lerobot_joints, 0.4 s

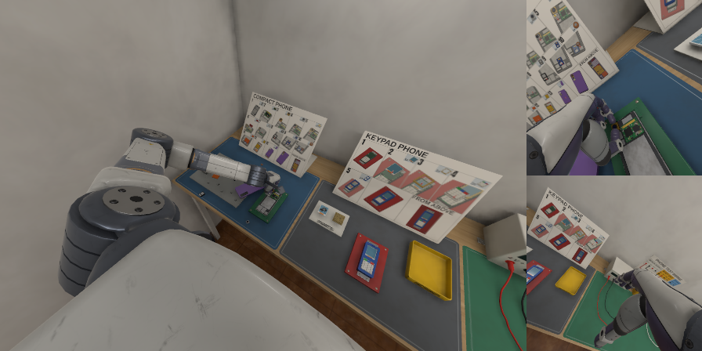R joints -9 77 45 125 -98 94 -155, 405 -425 1266, 0 0 -100, 100 0 0, 96, tips 15 -12 123, 21 106 124, 4 106 125, -13 107 122, -28 104 102. L joints 49 62 -87 103 21 -46 76, 506 310 864, -2 0 -100, -100 -6 2, 4, tips 17 -33 107, 18 -59 108, 6 -45 64, -10 -43 57, -22 -41 52. Torso joints 833. Head 39 50. Camera 110 48 1540, 50 40 -77, 62 -78 0
{"right_j1.pos": -9.4, "right_j2.pos": 76.9, "right_j3.pos": 45.3, "right_j4.pos": 125.1, "right_j5.pos": -98.4, "right_j6.pos": 93.6, "right_j7.pos": -154.6, "right_grip.pos": 100, "right_thumb_x.pos": 14.9, "right_thumb_y.pos": -12.0, "right_thumb_z.pos": 123.1, "right_index_x.pos": 21.1, "right_index_y.pos": 105.6, "right_index_z.pos": 124.2, "right_middle_x.pos": 3.9, "right_middle_y.pos": 106.3, "right_middle_z.pos": 125.3, "right_ring_x.pos": -12.6, "right_ring_y.pos": 106.7, "right_ring_z.pos": 121.6, "right_little_x.pos": -28.1, "right_little_y.pos": 104.4, "right_little_z.pos": 102.2, "left_j1.pos": 48.7, "left_j2.pos": 62.0, "left_j3.pos": -87.2, "left_j4.pos": 103.3, "left_j5.pos": 21.4, "left_j6.pos": -45.6, "left_j7.pos": 75.7, "left_grip.pos": 4, "left_thumb_x.pos": 16.9, "left_thumb_y.pos": -33.0, "left_thumb_z.pos": 106.7, "left_index_x.pos": 18.4, "left_index_y.pos": -58.5, "left_index_z.pos": 108.3, "left_middle_x.pos": 6.5, "left_middle_y.pos": -44.6, "left_middle_z.pos": 64.4, "left_ring_x.pos": -9.8, "left_ring_y.pos": -42.8, "left_ring_z.pos": 57.1, "left_little_x.pos": -21.9, "left_little_y.pos": -41.0, "left_little_z.pos": 51.8, "t1.pos": 832.7, "pan.pos": 38.5, "tilt.pos": 50.0}

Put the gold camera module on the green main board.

{"right_j1.pos": -9.4, "right_j2.pos": 76.9, "right_j3.pos": 45.3, "right_j4.pos": 125.1, "right_j5.pos": -98.4, "right_j6.pos": 93.6, "right_j7.pos": -154.6, "right_grip.pos": 100, "right_thumb_x.pos": 14.9, "right_thumb_y.pos": -12.0, "right_thumb_z.pos": 123.1, "right_index_x.pos": 21.1, "right_index_y.pos": 105.6, "right_index_z.pos": 124.3, "right_middle_x.pos": 3.9, "right_middle_y.pos": 106.3, "right_middle_z.pos": 125.3, "right_ring_x.pos": -12.6, "right_ring_y.pos": 106.7, "right_ring_z.pos": 121.6, "right_little_x.pos": -28.1, "right_little_y.pos": 104.3, "right_little_z.pos": 102.2, "left_j1.pos": 48.6, "left_j2.pos": 62.0, "left_j3.pos": -87.2, "left_j4.pos": 103.2, "left_j5.pos": 21.3, "left_j6.pos": -45.6, "left_j7.pos": 75.7, "left_grip.pos": 3, "left_thumb_x.pos": 16.9, "left_thumb_y.pos": -32.0, "left_thumb_z.pos": 106.7, "left_index_x.pos": 18.2, "left_index_y.pos": -59.6, "left_index_z.pos": 108.3, "left_middle_x.pos": 6.5, "left_middle_y.pos": -44.8, "left_middle_z.pos": 65.0, "left_ring_x.pos": -9.8, "left_ring_y.pos": -42.9, "left_ring_z.pos": 57.1, "left_little_x.pos": -21.3, "left_little_y.pos": -40.3, "left_little_z.pos": 52.3, "t1.pos": 832.6, "pan.pos": 38.5, "tilt.pos": 50.0}
